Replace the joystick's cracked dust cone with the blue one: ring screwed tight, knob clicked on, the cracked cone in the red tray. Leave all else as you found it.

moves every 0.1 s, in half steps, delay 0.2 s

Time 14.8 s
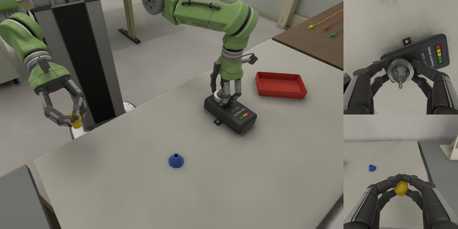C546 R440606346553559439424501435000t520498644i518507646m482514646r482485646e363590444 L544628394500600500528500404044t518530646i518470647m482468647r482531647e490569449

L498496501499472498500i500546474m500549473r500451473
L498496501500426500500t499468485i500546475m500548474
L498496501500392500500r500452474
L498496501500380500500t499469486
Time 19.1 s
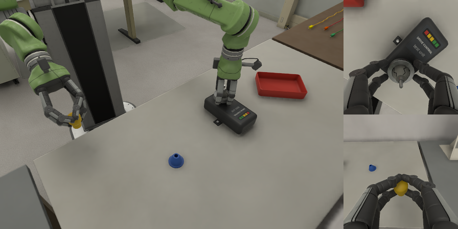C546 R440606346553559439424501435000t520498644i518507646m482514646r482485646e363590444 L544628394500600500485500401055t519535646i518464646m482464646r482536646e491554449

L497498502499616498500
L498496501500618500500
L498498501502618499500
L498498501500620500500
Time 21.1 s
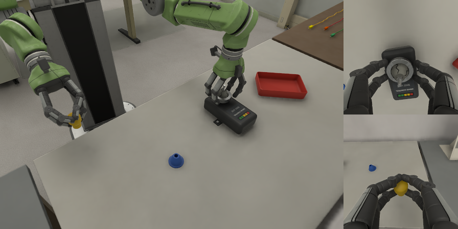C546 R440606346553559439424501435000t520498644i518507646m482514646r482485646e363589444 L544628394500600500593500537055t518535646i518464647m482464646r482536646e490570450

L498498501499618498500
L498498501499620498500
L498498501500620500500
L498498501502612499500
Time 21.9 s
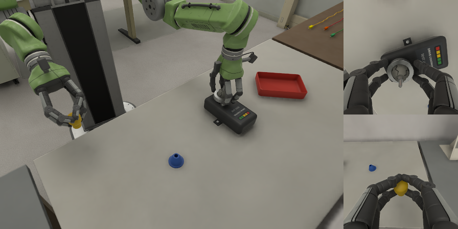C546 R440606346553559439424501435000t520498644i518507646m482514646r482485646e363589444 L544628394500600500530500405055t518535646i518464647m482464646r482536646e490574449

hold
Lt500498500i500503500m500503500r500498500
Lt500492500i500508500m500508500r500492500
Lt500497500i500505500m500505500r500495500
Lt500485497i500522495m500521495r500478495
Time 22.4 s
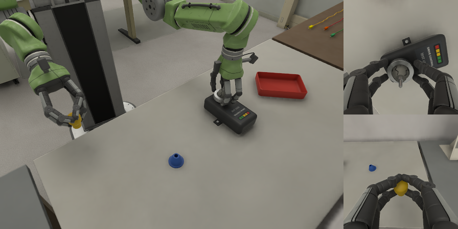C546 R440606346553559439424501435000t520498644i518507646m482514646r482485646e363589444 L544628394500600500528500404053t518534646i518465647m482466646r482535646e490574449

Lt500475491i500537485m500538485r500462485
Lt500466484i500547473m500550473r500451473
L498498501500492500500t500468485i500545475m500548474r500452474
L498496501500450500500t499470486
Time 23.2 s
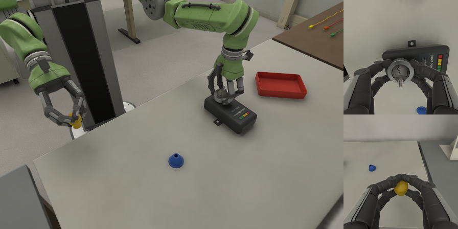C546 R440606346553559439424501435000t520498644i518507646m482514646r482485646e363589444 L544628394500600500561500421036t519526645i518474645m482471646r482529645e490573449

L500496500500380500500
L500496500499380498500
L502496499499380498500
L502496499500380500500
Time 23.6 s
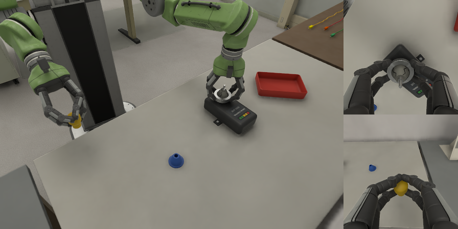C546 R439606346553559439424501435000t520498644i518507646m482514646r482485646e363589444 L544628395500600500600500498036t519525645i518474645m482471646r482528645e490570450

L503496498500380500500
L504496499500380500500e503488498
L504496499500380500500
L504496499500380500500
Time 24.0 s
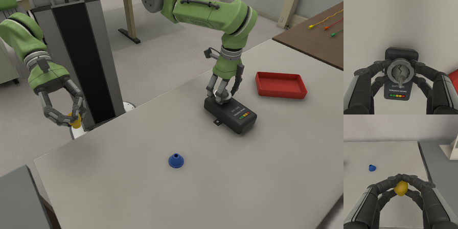C546 R439606346553559439424501435000t520498644i518507646m482514646r482485646e363589444 L543628394500600500564500577036t519526645i518474645m482471646r482528645e490567450

L506496501499380498500
L504496502499380498500
L504496502500380500500
L505496504500380500500
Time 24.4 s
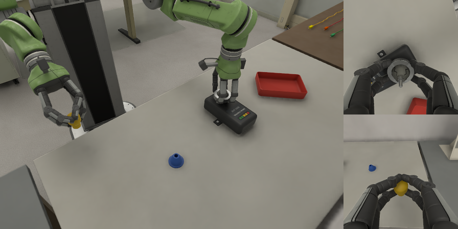C546 R439606346553559439424501435000t520498644i518507646m482514646r482485646e363589444 L543628394500600500468500595036t519526645i518474645m482471646r482529645e489563450

L505496504500380500500e503486500
L503496505500380500500
L503496505500380500500
Re502498499 L503496505500380500500e502496499
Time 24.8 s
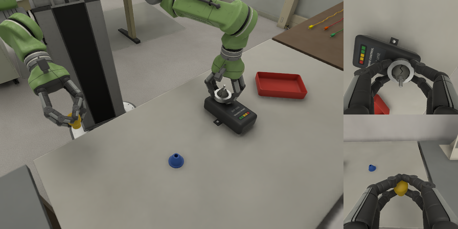C546 R439606346553559439424501435000t520498644i518507646m482514646r482485646e363589444 L543628394500600500410500544036t519526645i518474645m482471646r482529645e490560449

L502496506499380498500
Re502498499 L502496506500382500500e500502500
L501496504500382500500
L501496504500380500500e502492499
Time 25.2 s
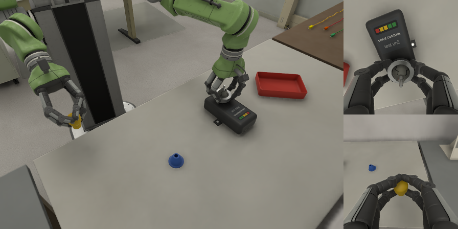C546 R439606346553559439424501435000t520498644i518507646m482514646r482485646e363589444 L544628394500600500415500448036t519526645i518474645m482471646r482529645e490559449

Re502498499 L499496506500388500500e502502499
L498496504500430500500
hold
L500496503500496500500
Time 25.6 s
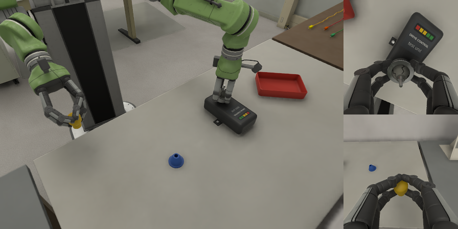C546 R440606346553559439424501435000t520498644i518507646m482514646r482485646e363589444 L544628394500600500475500403036t519526645i518474645m482471646r482529645e490558449

hold
hold
Lt499477491i501535484m501538483r501462483
Lt500492498i500513497m500514497r500486497
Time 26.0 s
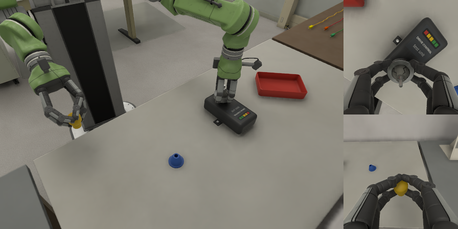C546 R440606346553559439424501435000t520498644i518507646m482514646r482485646e363589444 L544628394500600500486500401036t519526645i518474645m482471646r482529646e490558449

Lt500501500i500500501m500500501r500500501
Lt500501500i500499500m500499500r500501500
Lt500501500i500499500m500499500
Lt500501499i500498499m500498499r500500499
Lt500504500i500494500m500496500r500503500
Lt499506501i500493500m500495500r500504500
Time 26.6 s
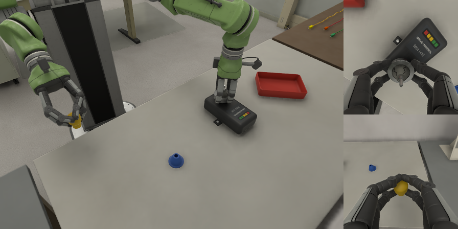C546 R440606346553559439424501435000t520498644i518507646m482514646r482485646e363589444 L544627394500600500486500401042t520529645i518471646m482469646r482532646e490558449

Lm500495500r500505500
L497500502m500498500r500502500
L497500502500508500500
L498498501500550500500
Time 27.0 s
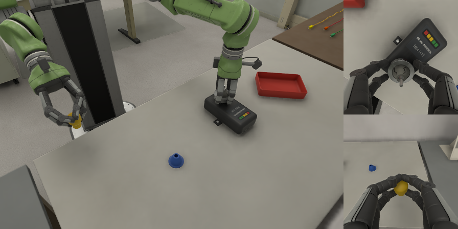C546 R440606346553559439424501435000t520498644i518507646m482514646r482485646e363589444 L544627394500600500486500401053t519535646i518465646m482464646r482536646e490558449

L498498501499594498500
Re502498499 L498498501499616498500e500522500
L498498501500620500500
L498498501500620500500
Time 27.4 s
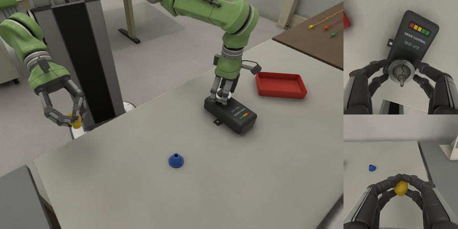C546 R440606346553559439424501435000t520498644i518507646m482514646r482485646e363589444 L544628394500600500442500419054t519535646i518465646m482464646r482536646e490560450

L498498501500620500500
L497498500500618500500
L498498501500618500500
L498498501499620498500
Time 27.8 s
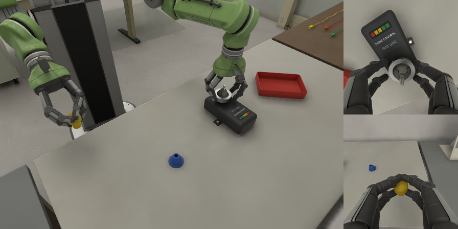C546 R440606346553559439424501435000t520498644i518507646m482514646r482485646e363588444 L544627394500600500400500506054t519535646i518465646m482464646r482536646e490564450

L498498501499620498500
L497500502500620500500
L498498501502618499500
L498498501502618499500
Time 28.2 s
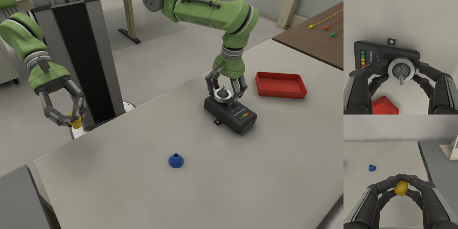C546 R440606346553559439424501435000t520498644i518507646m482514646r482485646e363588444 L544627394500600499434501575054t519535646i518465646m482464646r482536646e490566450

L498498501500620500500
L498498501500620500500
L498498501500620500500
L498498501500620500500
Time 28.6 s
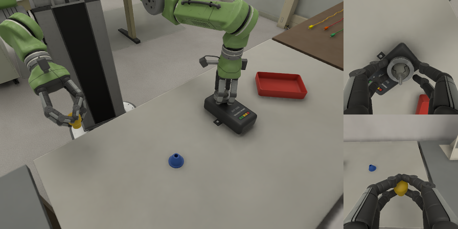C546 R440606346553559439424501435000t520498644i518507646m482514646r482485646e363588444 L544627394500600500518500598054t519535646i518465646m482464646r482536646e490569450

L498498501500620500500
L498498501500618500500
L498498501499618498500
L497498502499620498500
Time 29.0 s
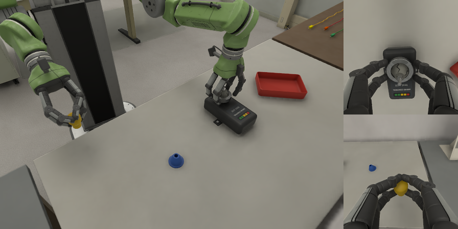C546 R440606346553559439424501435000t520498644i518507646m482514646r482485646e363588444 L544627394500600500588500547054t519535646i518465646m482464646r482536646e490571449

L497500502502620499500
L498498501502620499500
L498498501500618500500
L498498501500618500500
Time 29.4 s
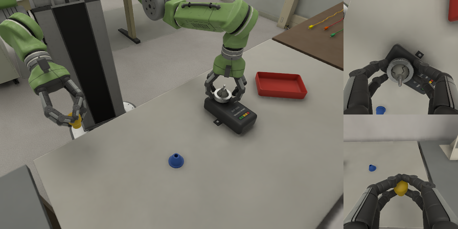C546 R440606346553559439424501435000t520498644i518507646m482514646r482485646e363588444 L544627394500600500587500450054t519535646i518465646m482464646r482536646e490574449

L498498501500612500500
L498498501499570498500
L500498503499524498500
L497498502500504500500
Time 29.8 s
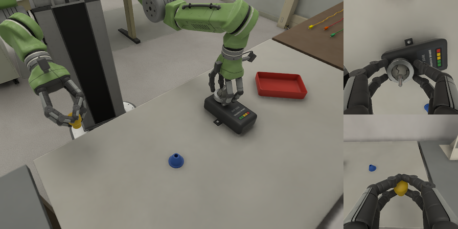C546 R440606346553559439424501435000t520498644i518507646m482514646r482485646e363588444 L544627394500600500533500405054t519535646i518465646m482464646r482536646e491575449

L498498501
hold
Lt500498500i500502500m500503500r500498500
Lt500492500i500508500m500508500r500492500
Lt500499500i500501500m500501500r500499500
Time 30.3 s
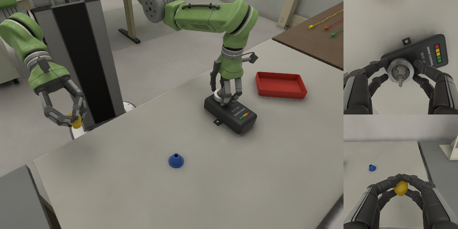C546 R440606346553559439424501435000t520498644i518507646m482514646r482485646e363588444 L544628394500600500528500404054t519535646i518465646m482464646r482536646e490575449

Lt500490498i500515497m500515497r500485497
Lt500479493i500531489m500532489r500468489
Lt500467486i500545478m500547477r500453477
L498496501500492500500t500467484i500545475m500548474r500451474
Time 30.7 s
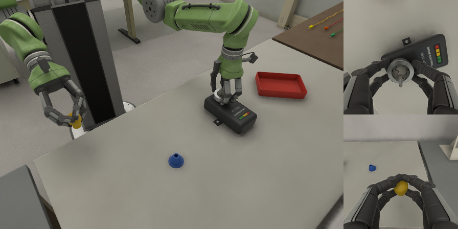C546 R440606346553559439424501435000t520498644i518507646m482514646r482485646e363588444 L544628394500600500528500404044t519530646i518470646m482468646r482532646e490575449

L498496501500450500500t499468485i500545476r500452475
L498496501500404500500
L498494501500384500500
L498494501499382498500t499469486
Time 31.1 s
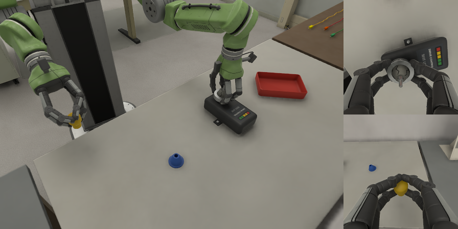C546 R440606346553559439424501435000t520498644i518507646m482514646r482485646e363588444 L544628394500600500543500410036t520526645i518474645m482471645r482529645e490575449

L500494500499380498500
L500494500500380500500
L500494500500380500500
L502492499500380500500
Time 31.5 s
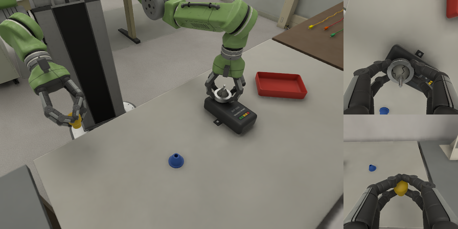C546 R439606346553559439424501435000t520498644i518507646m482514646r482485646e363588444 L544628395500600500597500476036t519525645i518473645m482471645r482528645e490573450

L502492499499380498500
L502492499499380498500e502490499
L503492500500380500500
L504492499500380500500
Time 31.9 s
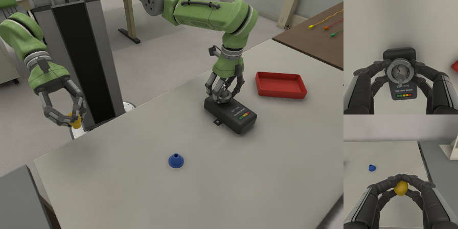C546 R439606346553559439424501435000t520498644i518507646m482514646r482485646e363588444 L543628394500600500579500561036t520525645i518473645m482471645r482528645e490570450

L504492499499380498500
L504490502499380498500
L504490502500380500500
L504490502500380500500
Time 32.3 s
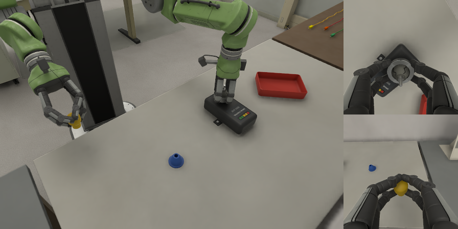C546 R439606346553559439424501435000t520498644i518507646m482514646r482485646e363588444 L543627394500600500490500600036t520526645i518473645m482471645r482528645e490566450

L504490502499380498500e502486499
L505490504499380498500e503490498
Re502498499 L503490505500380500500e503482498
L502492503500382500500
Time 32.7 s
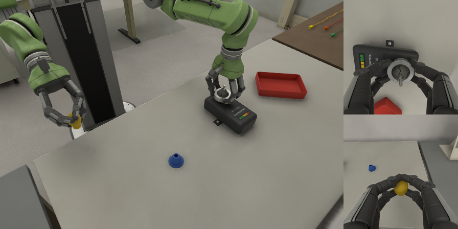C546 R439606345553559439424501435000t520498644i518507646m482514646r482485646e363588444 L543627394500600500423500563036t520526645i518474645m482471645r482528645e490563450

L498498501500382500500
L498498501500380500500
L498498501500380500500e500496500
L498496501500382500500
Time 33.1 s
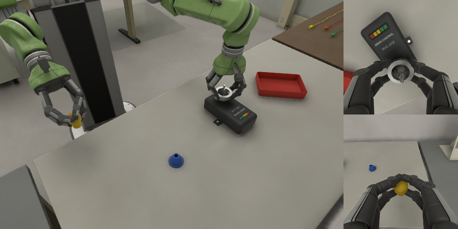C546 R440606346553559439424501435000t520498644i518507646m482514646r482485646e363588444 L544626394500600500405500468036t520526645i518474645m482471645r482528645e490558449

Re502502499 L498496501500380500500e500504500
L498494501499388498500
L497500502500430500500
hold
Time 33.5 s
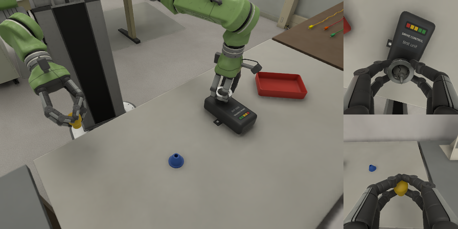C546 R440606346553559439424501435000t520498644i518507646m482514646r482485646e363589444 L544626394500600500456500410036t520525645i518474645m482471645r482528645e490558449

L498498501i501545475m501548474r501453474
Li501545475m501548474r501453474
Re498486501 L498496501i501545476m501548475r501453475e502488499
L498492501i501545476m501547475r501453475e502488499
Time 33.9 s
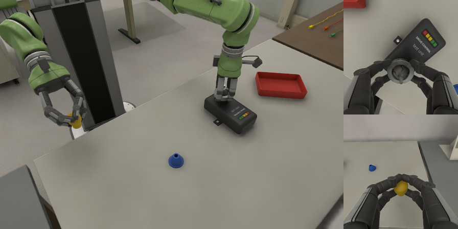C546 R440606346553559439424501435000t520498644i518507646m482514646r482485646e363589444 L544626394500600500486500401036t520525645i518474645m482471645r482528645e490558449

L498482501i501545475m501548474r501453474e502492499
L497466502500504500500i501545475m501548474r501453474e500498500
L497446500500508500500i501545475m501548474r501453474e499492498
L484442492500514500500i502545476m502547475r502453475e495486496
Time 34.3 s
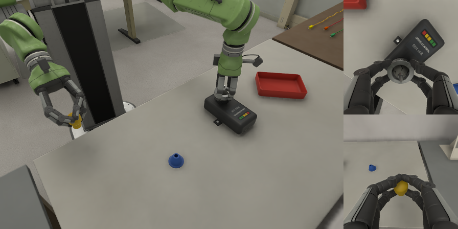C546 R439606346553559439424501435000t520498644i518507646m482514646r482485646e362587445 L544625394500600500485500401036t520525645i518474645m482471645r482528645e490556449

L469448480500518500500i502545476m502547475r502453475
L448472465500520500500i502545475m502548474r502453474
L429494452500522500500i502545475m502548474r502453474
L421504444500522500500i502545475m502548474r502453474
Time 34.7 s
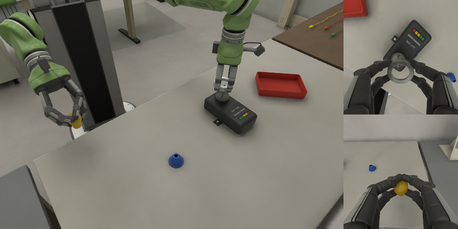C546 R440606346553559439424501435000t520498644i518507646m482514646r482485646e362587445 L540612391501600499474500403036t520525645i518474645m482471645r482528645e487553448

L421510444501522502500i502545475m502548474r502453474
L432526453501522502500i502545475m502548474r502453474
L448544465500522500500i502545475m502548474r502453474
L470568482498522501500i502545475m502548474r502453474
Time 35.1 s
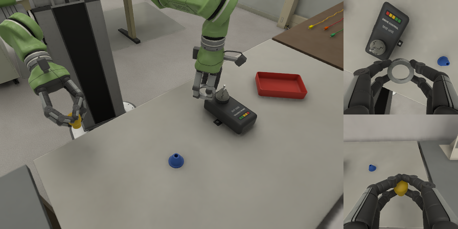C546 R439606346553559439424501435000t520498644i518507646m482514646r482485646e362587445 L525614380500600500460500408036t520525645i518474645m482471645r482528645e482553444

L488584494498522501500i502545475m502548474r502453474
L497586500497520500500i502545475m502548474r502453474
L500580500497516500500i502545475m502548474r502453474
L500562503499510498500i502545475m502548474r502453474
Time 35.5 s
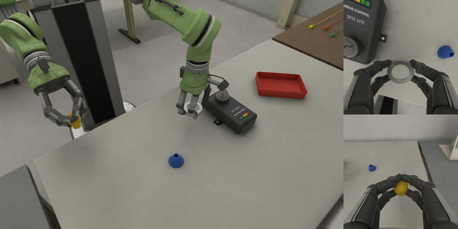C546 R439606346553559439424501435000t520498644i518507646m482514646r482485646e362587445 L518628375500600501445500416036t520525645i518474645m482471645r482528645e479559441

L500540503499506498500i502545475m502548474r502453474
L501520502i502545475m502548474r502453474
L500508503i502545475m502548474r502453474
L500502503t498470487i502545476m502547475r502453475
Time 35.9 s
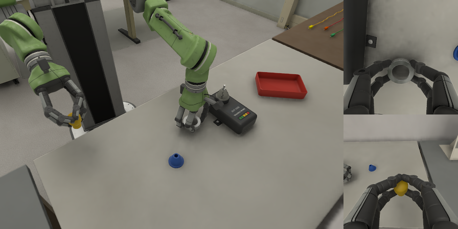C546 R440606346553559439424501435000t520498644i518507646m482514646r482485646e362587445 L518642375500600500438500422036t520525645i518474645m482471645r482528645e479564440

Li502545476m502547475r502453475
Li502545476m502547475r502453475
Li502545476m502547475r502453475
Lt499477491i502536484m502538484r502462484
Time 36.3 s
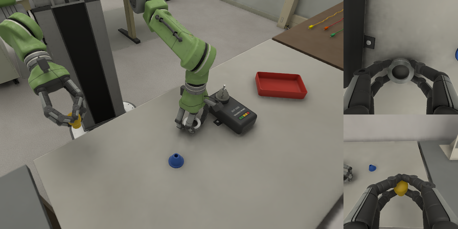C546 R439606346553559439424501435000t520498644i518507646m482514646r482485646e362587445 L518643375500600500438500422036t519526645i518474645m482471645r482528645e480565440

Lt500492498i501513497m501514497r501486497
Lt500501500i500500501m500500501r500500501
Lt500501500i500499500m500499500r500501500
Lt500501500i500499500m500499500r500501500
Lt500501500i500499500m500498500r500501500
Lt500504500i500495500m500496500r500504500
Lt499506500i500493500m500494500r500505500
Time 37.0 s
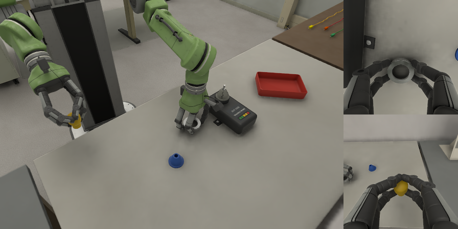C546 R439606346553559439424501435000t520498644i518507646m482514646r482485646e362587445 L518643375500600500438500422041t519529645i518471646m482469646r482531646e480565440

Lt499506501i500492501m500493501r500506501
Li500493501m500494501
Lm500495501r500505501
L498494504m500496501r500504501
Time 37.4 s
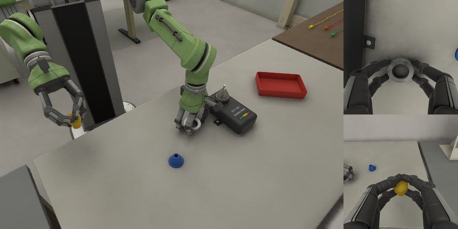C546 R439606346553559439424501435000t520498644i518507646m482514646r482485646e362587445 L518643375500600500438500422055t519535646i518464646m482464646r482535646e480565440

L498480504
L498452501494500495500i500501500m500501500r500499500
L497428502489502488500i500502500m500503500
L495410506482506481500i500503500r500497500
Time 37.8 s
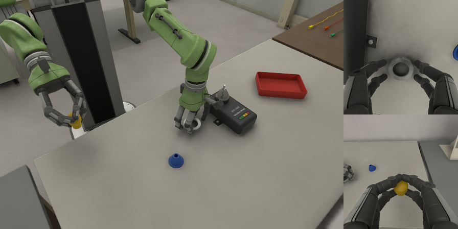C546 R440606346553559439424501435000t520498644i518507646m482514646r482485646e362587445 L518640375501600499438500422058t519536646i518462647m482461647r482539647e479564441

L497404507478506476500r500498500e462514554
L503410510476506473500e465518554
L513424515474506474500e467522558
L532448528474506474500
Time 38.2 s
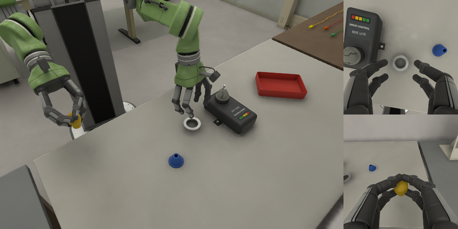C546 R439606346553559439424501435000t520498644i518507646m482514646r482485646e362587445 L518618376518597482434498425056t519536646i518464647m482464647r482536647e470567454

L549472541475506471500
L556484548475508471500
L559490552473508473500
L561492552473506473500
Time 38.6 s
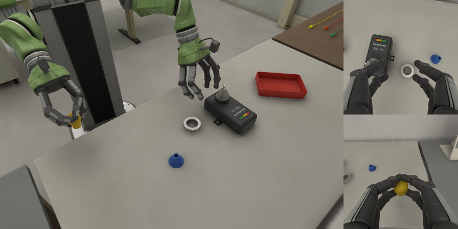C546 R439606346553559439424501435000t520498644i518507646m482514646r482486646e363588444 L528610383535586462430498429055t519536646i518464647m482464647r482536647e465574469

L560494550475506471500
L552506542477506475500
L541524530482504478500
L525542514486502483500
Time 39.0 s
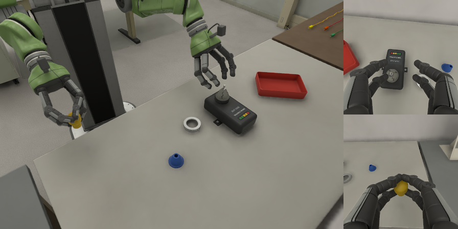C546 R439606346553559439424501435000t520498644i518507646m482514646r482486646e363588444 L541609392548569446426498433055t519536646i518464647m482464647r482536647e459581481

L511556502489502488500
L504554499493500493500
L502544499497500495500
L500528500
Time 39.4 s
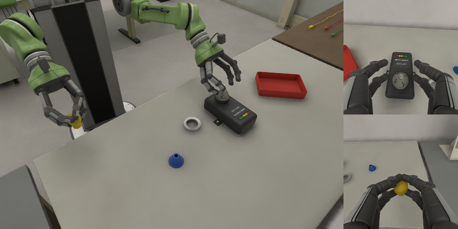C546 R440606346553559439424501435000t520498644i518507646m482514646r482485646e363588444 L545619393553560440425500434055t519536646i518464647m482464647r482536647e456586485

L498516501
hold
hold
hold
